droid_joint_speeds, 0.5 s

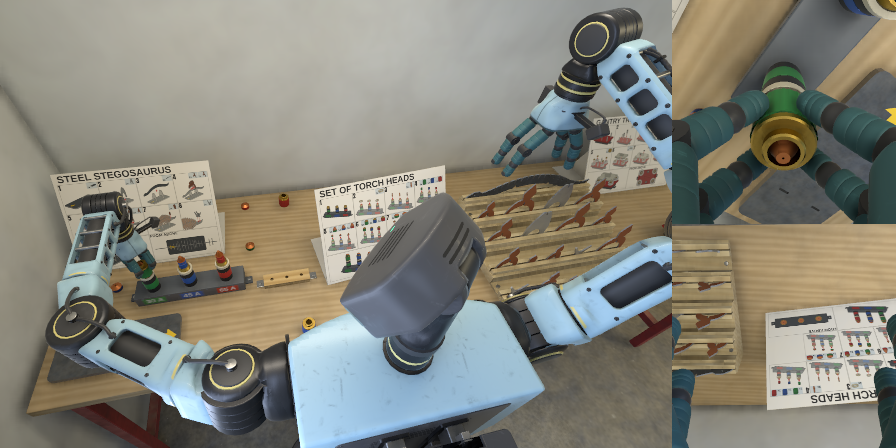R joints 7 138 25 88 143 -115 -72, 328 -341 532, 0 0 -100, 0 100 0, 112, tips 19 -66 131, 19 66 131, -19 66 131, -19 -66 131. L joints 78 64 -77 62 -96 90 -144, 519 512 139, 0 0 -100, -79 -62 0, 14, tips 19 14 130, 19 -16 130, -19 -15 130, -19 15 130. Torso joints 781. Base. Camera -114 160 922, 65 -18 -74, -21 -98 5

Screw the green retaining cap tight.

[0.00, 0.00, 0.00, 0.00, 0.00, 0.00, 0.00, 0.00, 0.000, 0.000, 0.000, 0.000, 0.000, 0.000, 0.000, 0.000, 0.000, 0.000, 0.000, 0.000, 0.00, 0.00, 0.01, 0.01, -0.01, 0.00, -0.44, 1.00, 0.000, 0.003, 0.001, 0.002, -0.006, 0.004, 0.002, -0.004, 0.002, 0.002, 0.003, 0.001, 0.000, 0.000, 0.000, 0.000]
